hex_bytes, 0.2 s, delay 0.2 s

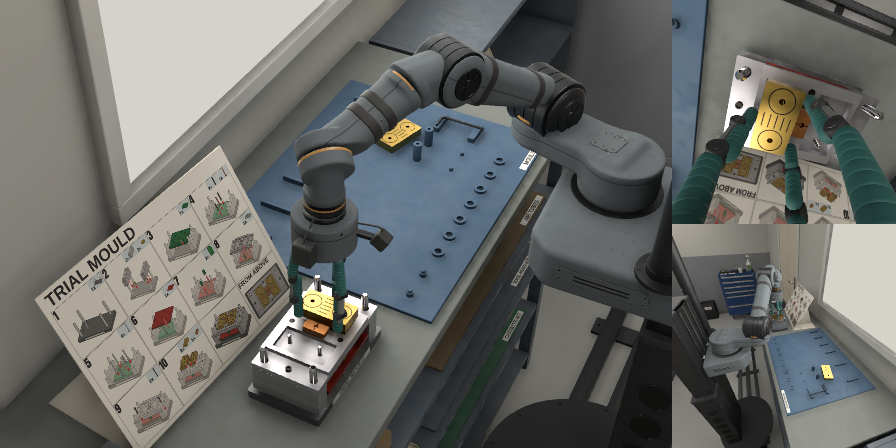R -25 1218 1144, -1 100 -5, 52 -4 -85, 65. Base. Camera 1331, 0 67 74, 100 1 0

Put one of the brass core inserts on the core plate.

8057F681180080080097C800800800
